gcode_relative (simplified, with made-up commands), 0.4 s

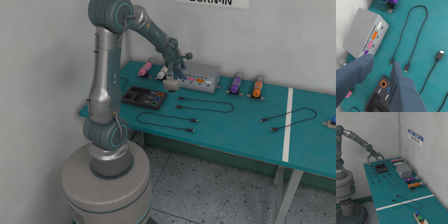R 554 114 984, 52 11 -85, -69 -54 -49, 36. Base. Camera -373 -735 1724, 55 57 -61, 71 -70 -1

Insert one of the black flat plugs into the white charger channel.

G91 G1 X0.3 Y-0.2 Z-36.8
